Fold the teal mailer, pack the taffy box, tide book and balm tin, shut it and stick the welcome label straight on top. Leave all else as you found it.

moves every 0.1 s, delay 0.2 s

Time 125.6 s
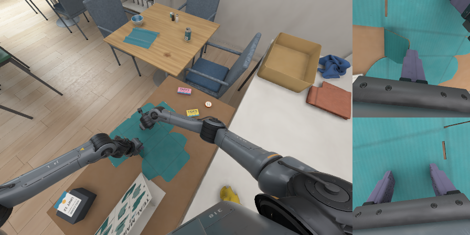C565 R444698329473593526569500572070e538621292 L444682286519596520568472568000e384579227

hold
hold
hold
L500501498
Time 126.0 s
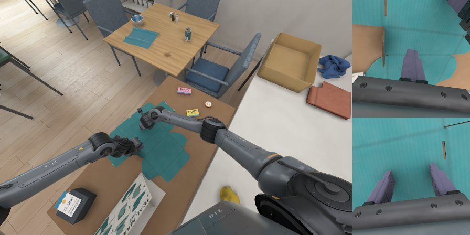C565 R444698329473593526569500572070e537621292 L444681286519596520568472568000e384578227

hold
hold
L500500498
hold
hold
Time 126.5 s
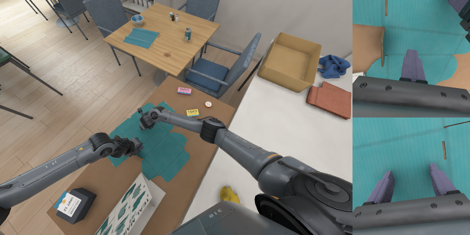C565 R444698329473593526569500572070e537621292 L444682286519596520568472568000e384578227

R502510498 L496491500499500501500
R502511498 L489483501498500501500
L473486505497500502500
L458495507496500504500
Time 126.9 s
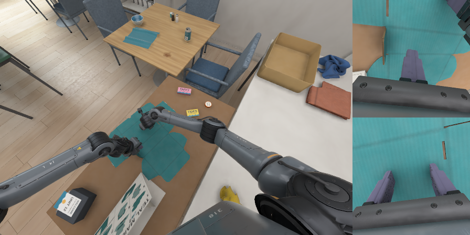C565 R444698329473593527569500572070e537621292 L443679286519596519568473568000e383577227

L451498509496500504500
L450500509496500504500
L450501509496500504500
L451502509496500504500e502493505
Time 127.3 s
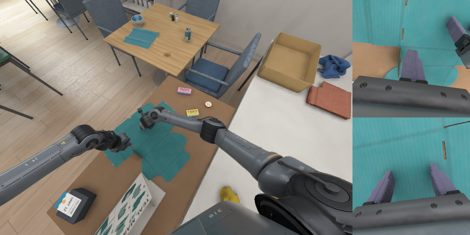C565 R444698329473593526569500572070e538621292 L424676290514598514569481570000e381572225

L452505509496500504500e505494511
L452510510496500505500e508500512
L454517509496499505500
L458524508496499504500
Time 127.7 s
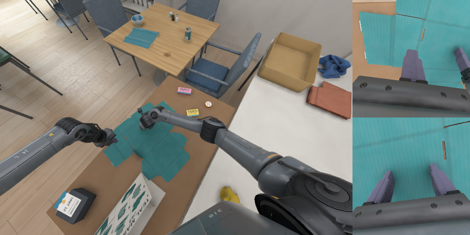C565 R444698329473593526569500572070e538622292 L403677295508599508570489571000e382570227

L462531506496500504500
L468535505497500504500
L481531503498500503500
L492524500
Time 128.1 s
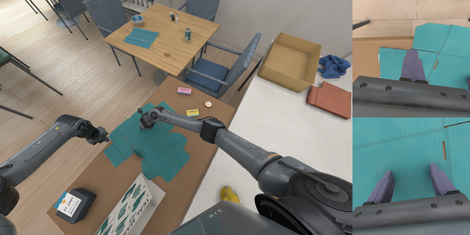C565 R444698329473593526569500572070e538621292 L384689298502600501570498572000e389576235

L497518499
L499513499
L501509500
L502505501
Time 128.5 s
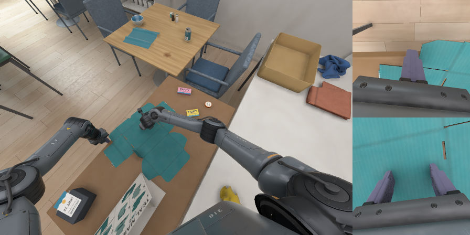C565 R444698329473593526569500572070e537621292 L380699299500600500570500571000e395585240

L505503503
L509502507
L510497508
L506490503501500499500
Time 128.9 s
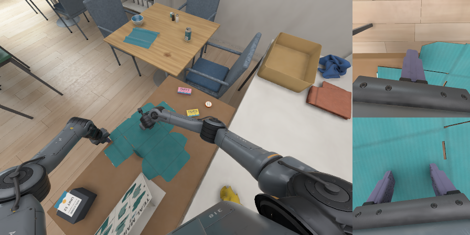C565 R444698329473593526569500572070e538621292 L381700300500600500570500572000e397586241

L507484504503500497500
L509482506505500495500
L510483507506501494500
L512484509506501493500
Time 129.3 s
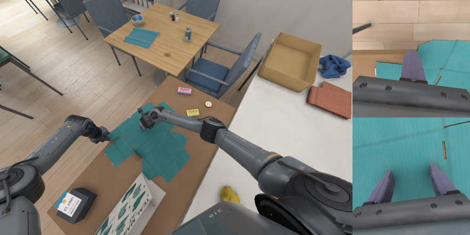C565 R444698329473593526570500572070e538621292 L382695302501600502569498572000e396584241

L514487510506501493500
L514490510506501494500
L515494511505500495500
L516497512505500495500
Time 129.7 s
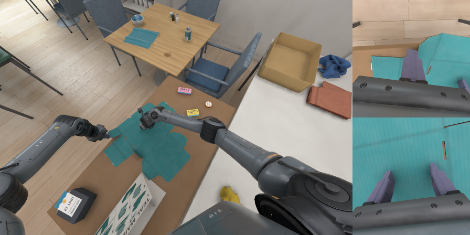C565 R444698330473593526570500572070e538621292 L385688304509599509569487571000e390579236

L517500513505501495500
L513499510504500496500
L512499510503500496500
L512500511503500496500
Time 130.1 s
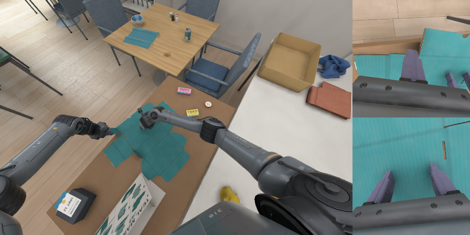C565 R444698329473593527570500572070e537621292 L391686310515597516568478570000e389579234

L511501510
L511502509
L511503509
L510504509
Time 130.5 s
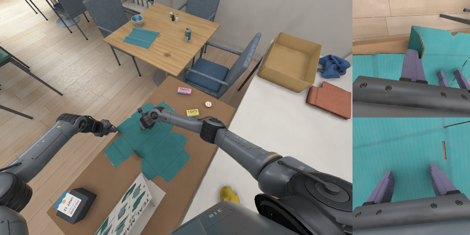C565 R444698329473593527570500572070e537621292 L396686315519596520567473569000e390581236

L509505508
L509507508
L509509507
L509510507
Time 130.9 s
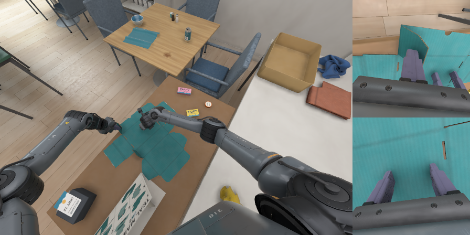C565 R444698329473593527570500572070e537621292 L400688319519596519567473569000e395583240

L509514507
L509519508
L507519505
L504516502
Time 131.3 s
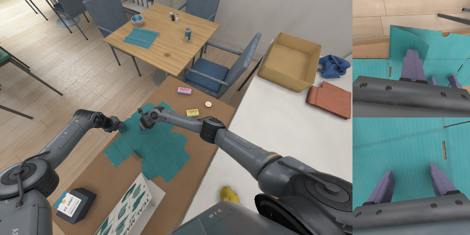C565 R444698329473593527570500572070e538621292 L404693323520596519567472569000e400587244

L501509500
L500503500501500500500
L500489499
L500473499
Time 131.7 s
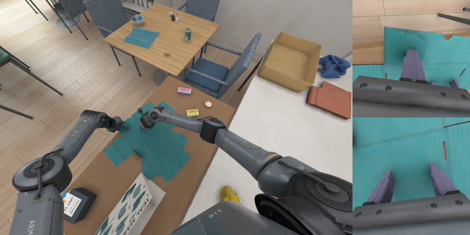C565 R444698329473593527570500572070e538621292 L405698324520596519567473569000e406591247

L499462499e480471493
L500464499
L500478499
hold
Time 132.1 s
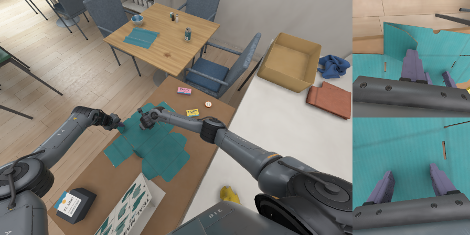C565 R444699329473593527570500572070e537622292 L405685325519596520567472569000e400584245

hold
hold
hold
hold
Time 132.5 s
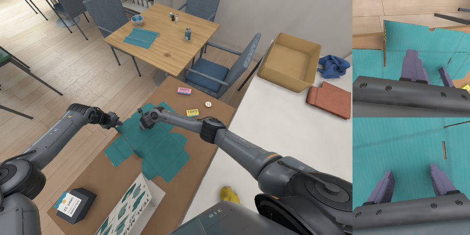C565 R444699329473593527570500572070e537621292 L405682324520596520567472569000e397580244

hold
hold
R502514497 L497491491499500501500
R502517497 L493482481498500502500
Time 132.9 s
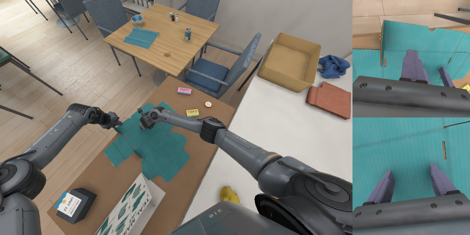C565 R444699329473593527570500572070e537621292 L405682324520596520567472569000e397580244

L486481468496500504500
L482486456495500504500
L480494450495500504500
L479503449495500505500
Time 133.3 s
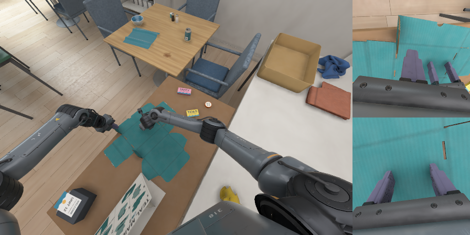C565 R444699329473593527570500572070e537622292 L401675314515597516568477570000e391574238

L480511450495500505500
L480516451495500504500e486497475
L480521451494500504500
L481525455495500504500
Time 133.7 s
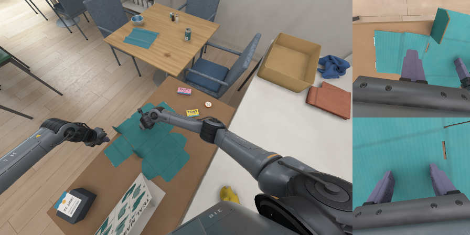C565 R444699329473593527570500572070e537622292 L392677293508599510569487571000e380571223

L483531458495501505500
L486534464495500504500
L491531477497500502500
L496525489499500501500
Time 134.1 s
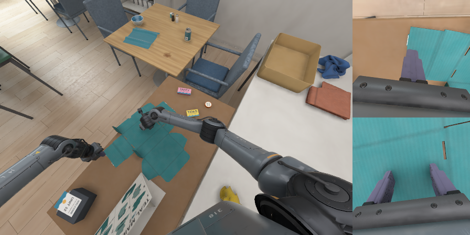C565 R444699329473593527570500572070e537621292 L384690274502600502570498571000e377573215

L499518496
L500512498
L500508499
L501505500
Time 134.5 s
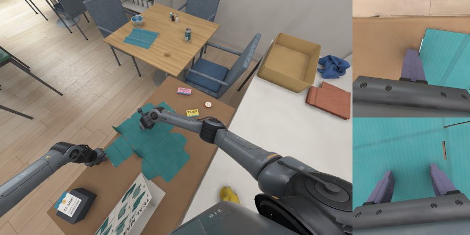C565 R444699329473593527570500572070e537621292 L383700270500600500570500572000e377579215

L505504503
L508502507
L509497508
R501517497 L507490505
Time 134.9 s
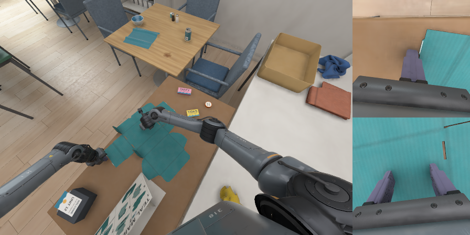C565 R444699330473593527570500572070e538621292 L383701270500600500570501572000e378580216

L508482507500501498500
L510479508499501496500
L512480510499501495500
L513482512499501495500
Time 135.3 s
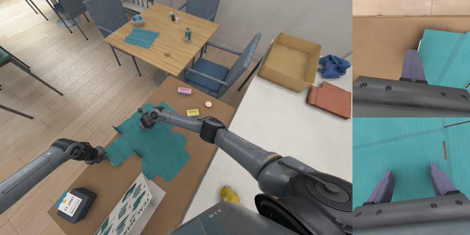C565 R444699330473593526570500572070e537621292 L384695271500600497569502572000e378578217

L514485513499501495500e504490512
L515488514499501495500e505492513
L516492514499501496500e506497513
L517496515499500496500e507502513
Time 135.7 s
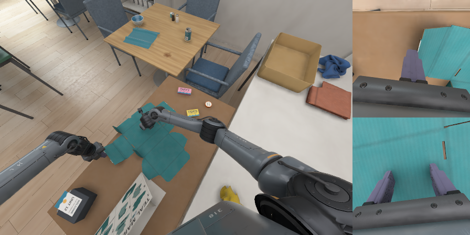C565 R444699330474593526570499572070e537621292 L387687274504600493570502572000e379574220

L520503518498500495500
L520508517497501495500
L518504516497501495500
L516498514497500497500
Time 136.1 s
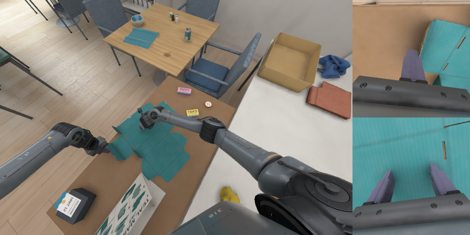C565 R444698329473593526570500572070e537621292 L393686281510599490570501572000e382573226

L514492513
L514489513500500499500
L515487514
L516488515
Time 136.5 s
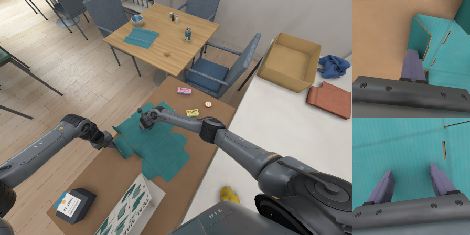C565 R444698329473593526570500572070e537621292 L400684288513598487570500572000e388575234

L518490517
L519492518
L517496516
L513499512
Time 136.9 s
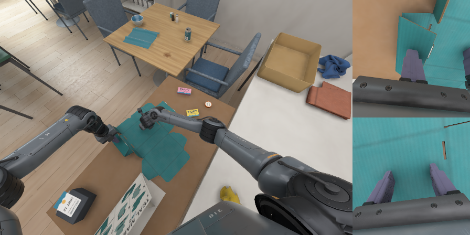C565 R444698329473593526570500572070e537621292 L407679295514598487570500572000e392573239

L511501510
L511500509
L507491505
L501482501
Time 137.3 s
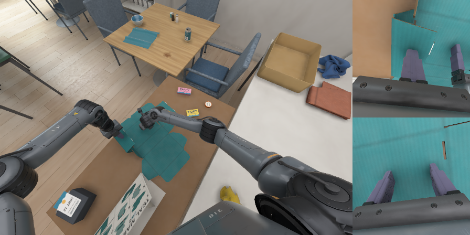C565 R444698329473593526570500572070e537621292 L413678301514598487570500572000e398574245

L498478499
L499480498
L500488498
hold
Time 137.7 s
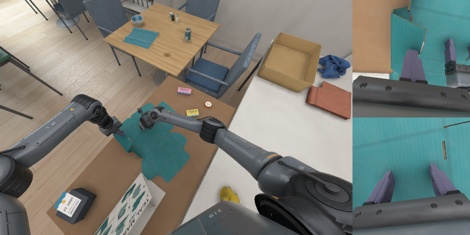C565 R444698329473593526570500572070e537621292 L414670303514598487570499572000e398570245

hold
hold
hold
hold
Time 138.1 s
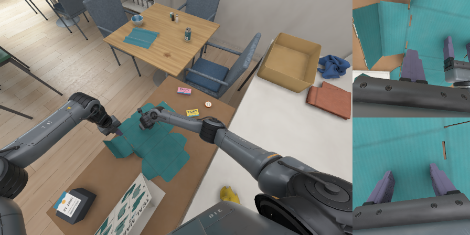C565 R444698329473593526570500572070e537621292 L415668303514598487570499572000e397568245

L499500498
hold
L498501498
L499501498
hold
L501500497
L509501492500496501500
L519502486499491502500e493500494
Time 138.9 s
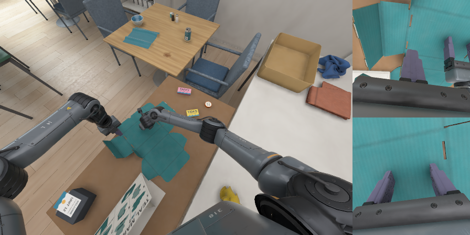C565 R444698329473593526570500572070e537621292 L415668302514598487570500572000e397569245

L531506480499485503500e492504493
R502515497500500500516 L539508475499481504500e492509491
R505507494 L542510473499479504500e495513494
R511497490499497500500 L542511473499479504500e498514496
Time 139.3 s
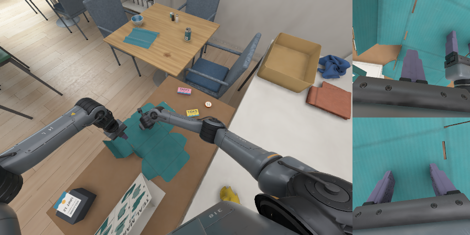C565 R444698329473593526570500572070e537622292 L425670296512599489556503583000e394569242

R523489482498486499500 L544512473499479504500e502516499
R532484477499475498500 L544511474500478503500e505516502
R535487475499470499500 L543511476500478503500e508515505
R536492472499469500500 L541512475500479503500
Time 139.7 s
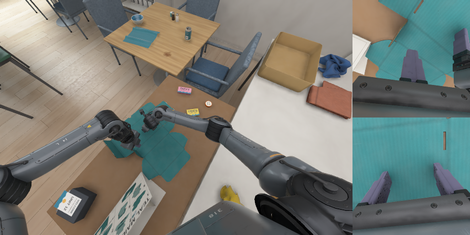C565 R451695324471593521558500581086e544623294 L444674284509599491527506596000e393576241

R538495470499469500500 L542512474500479503500
R538496470499470502500e543499502 L542511474500479503500e521509516
R538499472500470504500e545499498 L542511475500478503500e525507519
R536503473501471504500e541498497 L542511476500478503500e528513517
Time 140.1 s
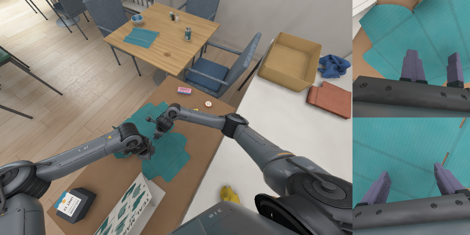C565 R467691311464593505516500599086e563623298 L463679273507600494494506600000e398583243

R526509480500481503500 L543511475501478503500e532510520
R514513489499492501500 L541511474501479503500e536511519
R505509495 L540511475501479502500e539511518
R501504499 L541513475501478502500e543511517
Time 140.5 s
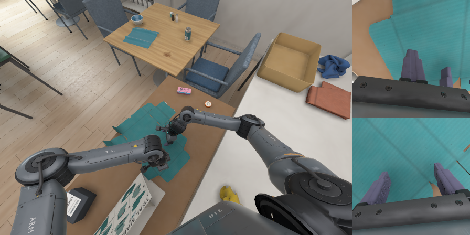C565 R480694302460591493482500598086e580623297 L482684262503600497461504592000e410587252

L540517477501479502500e544519511
L537521479501480502500e540527503
R500500500 L524522485501488501500e527522499
L511519492
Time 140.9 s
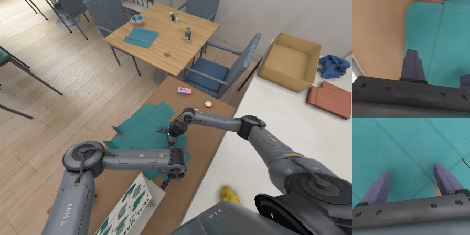C565 R481695301461592492481500598086e581623296 L500691251501600499434501575000e429594259

L503511498
L500504500
L500501500
hold
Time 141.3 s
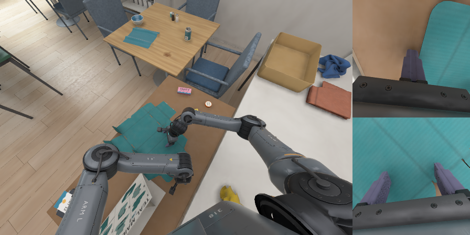C565 R481695301460592492481500598086e581623296 L505697248500600500429500570000e438601258

hold
hold
L500500501
L501499502
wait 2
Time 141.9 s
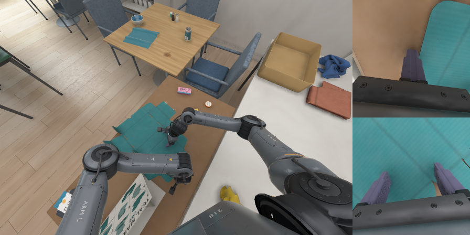C565 R481695301460592492481500598086e581623296 L505697248500600500429500570000e437601258

hold
R500504500 L500505499
R501508499 L500509499
R501508499 L500507499
